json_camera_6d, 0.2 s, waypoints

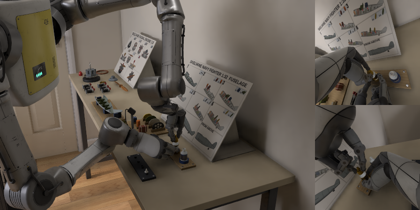R 59 155 1148, 69 25 67, 61 28 -74, 9, tips 15 32 134, 17 65 135, 7 49 67, -11 47 60. L 65 111 1140, 2 93 37, -62 30 -73, 5, tips 16 -35 134, 17 -63 135, 7 -49 68, -11 -47 60. Base. Camera 597, -2 -93 -37
{"right": {"position": [0.059, 0.155, 1.148], "rotation": [0.379, -0.925, -0.042, 0.612, 0.285, -0.738], "gripper": 0.009, "thumb": [0.015, 0.032, 0.134], "index": [0.017, 0.065, 0.135], "middle": [0.007, 0.049, 0.067], "ring": [-0.011, 0.047, 0.060]}, "left": {"position": [0.065, 0.111, 1.140], "rotation": [0.787, 0.215, -0.578, -0.616, 0.303, -0.727], "gripper": 0.005, "thumb": [0.016, -0.035, 0.134], "index": [0.017, -0.063, 0.135], "middle": [0.007, -0.049, 0.068], "ring": [-0.011, -0.047, 0.060]}, "base": [0.000, 0.000, 0.000]}

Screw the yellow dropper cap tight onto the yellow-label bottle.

{"right": {"position": [0.060, 0.157, 1.149], "rotation": [0.382, -0.924, -0.038, 0.612, 0.283, -0.739], "gripper": 0.000, "thumb": [0.017, 0.054, 0.127], "index": [0.021, 0.044, 0.127], "middle": [0.007, 0.048, 0.068], "ring": [-0.011, 0.047, 0.060]}, "left": {"position": [0.066, 0.112, 1.141], "rotation": [0.431, 0.323, -0.843, -0.902, 0.178, -0.393], "gripper": 0.000, "thumb": [0.019, -0.044, 0.131], "index": [0.018, -0.055, 0.133], "middle": [0.007, -0.048, 0.068], "ring": [-0.011, -0.047, 0.060]}, "base": [0.000, 0.000, 0.000]}
